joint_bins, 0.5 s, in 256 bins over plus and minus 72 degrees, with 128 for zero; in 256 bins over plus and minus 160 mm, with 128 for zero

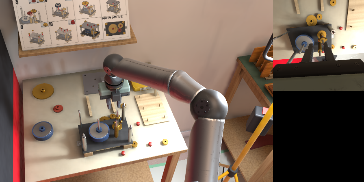R joints 29 44 62 87 -41 72 39, 598 98 183, 3 0 -100, 0 -100 0, 27. Torso joints 533. Base. Camera -130 247 1100, 63 -21 -74, -25 -97 6

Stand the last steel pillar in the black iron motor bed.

134 143 123 99 120 136 102 63 128 128 128 128
